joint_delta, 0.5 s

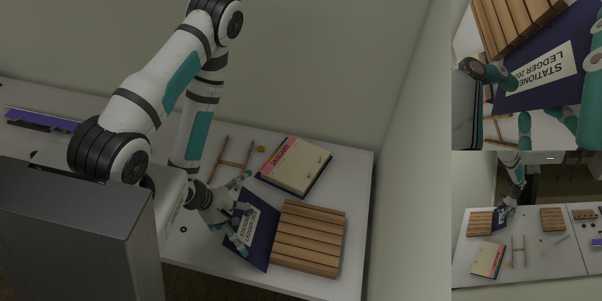R joints 18 64 144 -156 67 51, 338 -184 82, 42 -52 -74, 6 83 -55, 44, tips 0 -30 133, 110 -35 132, 17 24 133, -20 22 132, -113 -37 129. Torso joints 836. Base. Camera -487 -351 1135, 70 18 -69, 27 -96 2

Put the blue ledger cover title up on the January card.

R441523480601534392501t500500500i504499496m500500500r503502504l500500500 B500499499
